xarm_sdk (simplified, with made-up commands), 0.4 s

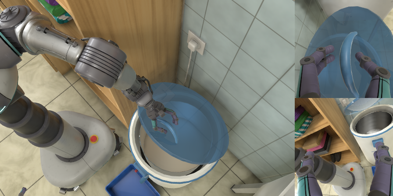R 304 -83 895, -23 91 -35, 91 8 -40, 83, tips 0 -50 96, 8 49 97, -8 49 97. L 380 332 831, 75 11 -65, -1 -99 -17, 30, tips 0 22 96, 8 -19 97, -8 -18 97. Camera 521 172 1643, -30 20 -93, 67 74 -6
right.set_servo_cartesian([304.4, -83.0, 895.0, -131.3, -57.8, 50.9])
right.set_gripper_position(850)
right.move_thumb(0.0, -49.8, 96.1)
right.move_index(7.6, 49.0, 96.9)
right.move_middle(-7.6, 49.0, 96.9)
left.set_servo_cartesian([379.9, 331.5, 831.4, -165.2, -47.9, -11.5])
left.set_gripper_position(303)
left.move_thumb(0.0, 22.4, 95.7)
left.move_index(7.6, -19.0, 97.1)
left.move_middle(-7.6, -18.0, 96.5)

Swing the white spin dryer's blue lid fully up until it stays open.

right.set_servo_cartesian([304.3, -83.2, 895.0, -131.4, -57.8, 51.0])
left.set_servo_cartesian([364.3, 313.5, 862.4, -162.0, -49.1, -12.1])
left.set_gripper_position(284)
left.move_thumb(0.0, 19.8, 95.7)
left.move_index(7.6, -19.4, 97.2)
left.move_middle(-7.6, -19.1, 96.6)
